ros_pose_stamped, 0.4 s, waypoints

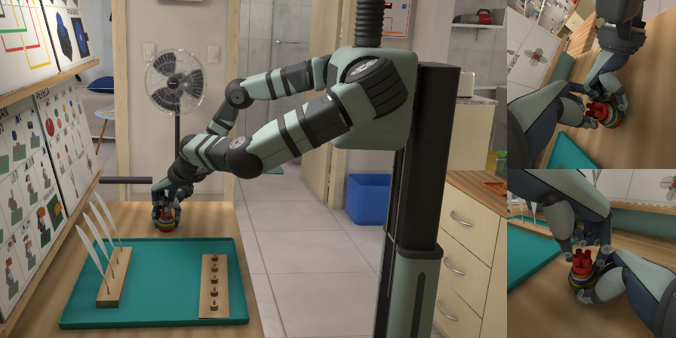R 546 -117 814, -15 70 -70, 98 21 0, 24, tips 12 14 104, 12 65 105, 6 38 53, -9 37 47. L 545 -108 854, 1 0 -100, -86 51 -1, 7, tips -5 -25 104, 28 -53 106, 6 -38 58, -9 -35 52. Base. Camera 325 1257 1364, -1 -96 -27, -100 0 4
right_pose: {position: {x: 0.5463, y: -0.1171, z: 0.8142}, orientation: {x: -0.581, y: -0.717, z: -0.241, w: 0.301}}
right_gripper: {position: 0.0245}
right_thumb: {thumb_x: 0.0120, thumb_y: 0.0142, thumb_z: 0.1043}
right_index: {index_x: 0.0121, index_y: 0.0648, index_z: 0.1053}
right_middle: {middle_x: 0.0055, middle_y: 0.0377, middle_z: 0.0530}
right_ring: {ring_x: -0.0086, ring_y: 0.0365, ring_z: 0.0470}
left_pose: {position: {x: 0.5449, y: -0.1085, z: 0.8545}, orientation: {x: -0.494, y: 0.869, z: -0.003, w: 0.007}}
left_gripper: {position: 0.0074}
left_thumb: {thumb_x: -0.0050, thumb_y: -0.0254, thumb_z: 0.1042}
left_index: {index_x: 0.0279, index_y: -0.0533, index_z: 0.1058}
left_middle: {middle_x: 0.0058, middle_y: -0.0376, middle_z: 0.0580}
left_ring: {ring_x: -0.0087, ring_y: -0.0351, ring_z: 0.0522}
base: {forward: 0.0000, left: 0.0000, turn_left: 0.000}

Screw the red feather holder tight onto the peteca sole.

right_pose: {position: {x: 0.5463, y: -0.1170, z: 0.8141}, orientation: {x: -0.581, y: -0.717, z: -0.240, w: 0.301}}
right_gripper: {position: 0.0098}
right_thumb: {thumb_x: 0.0132, thumb_y: 0.0330, thumb_z: 0.1003}
right_index: {index_x: 0.0149, index_y: 0.0465, index_z: 0.1014}
right_middle: {middle_x: 0.0055, middle_y: 0.0377, middle_z: 0.0529}
right_ring: {ring_x: -0.0086, ring_y: 0.0366, ring_z: 0.0470}
left_pose: {position: {x: 0.5449, y: -0.1085, z: 0.8546}, orientation: {x: -0.494, y: 0.869, z: -0.004, w: 0.007}}
left_gripper: {position: 0.0183}
left_thumb: {thumb_x: 0.0119, thumb_y: -0.0183, thumb_z: 0.1036}
left_index: {index_x: 0.0128, index_y: -0.0593, index_z: 0.1050}
left_middle: {middle_x: 0.0058, middle_y: -0.0376, middle_z: 0.0577}
left_ring: {ring_x: -0.0087, ring_y: -0.0351, ring_z: 0.0518}
